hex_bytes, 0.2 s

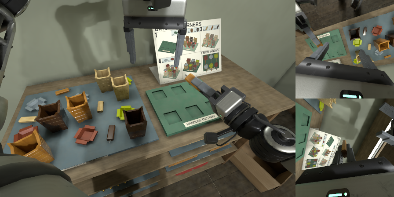R 143 246 307, -51 -4 86, -50 -80 -33, 13. L 16 162 295, 2 100 -2, -98 3 18, 94. Base. Head 26 45. Camera 1339, 0 71 71, 100 0 0

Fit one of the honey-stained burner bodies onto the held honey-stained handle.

8078017F48248333E8FF594CA4E884814817B8A253800800800800800
